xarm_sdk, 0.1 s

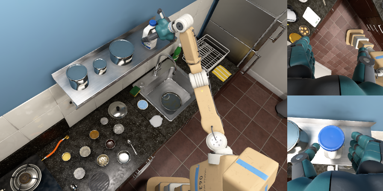R 408 -848 758, 48 -44 -76, -67 -74 0, 104, tips 0 -67 180, 43 63 184, 14 63 184, -14 63 184, -43 63 184. L 376 611 736, 0 0 -100, 0 -100 0, 156, tips 0 97 180, 43 -93 183, 14 -93 183, -14 -93 183, -43 -93 183. Camera 553 102 1616, -10 -51 -85, -99 -1 12
right.set_servo_cartesian([407.7, -847.8, 757.6, 179.8, -40.9, -42.1])
right.set_gripper_position(567)
right.move_thumb(0.0, -67.4, 180.4)
right.move_index(42.7, 62.8, 183.8)
right.move_middle(14.2, 62.8, 183.8)
right.move_ring(-14.2, 62.8, 183.8)
right.move_little(-42.7, 62.8, 183.8)
left.set_servo_cartesian([375.9, 610.9, 735.5, -180.0, 0.1, -0.1])
left.set_gripper_position(850)
left.move_thumb(0.0, 96.6, 180.2)
left.move_index(42.7, -93.4, 183.4)
left.move_middle(14.2, -93.4, 183.4)
left.move_ring(-14.2, -93.4, 183.4)
left.move_little(-42.7, -93.4, 183.4)

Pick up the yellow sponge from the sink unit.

right.set_servo_cartesian([404.5, -846.3, 770.1, 179.7, -42.4, -42.0])
right.set_gripper_position(568)
right.move_thumb(0.0, -67.0, 180.6)
right.move_index(42.7, 62.8, 183.7)
right.move_middle(14.2, 62.8, 183.7)
right.move_ring(-14.2, 62.8, 183.7)
right.move_little(-42.7, 62.8, 183.7)
left.set_servo_cartesian([376.3, 610.7, 735.6, -180.0, 0.2, -0.1])
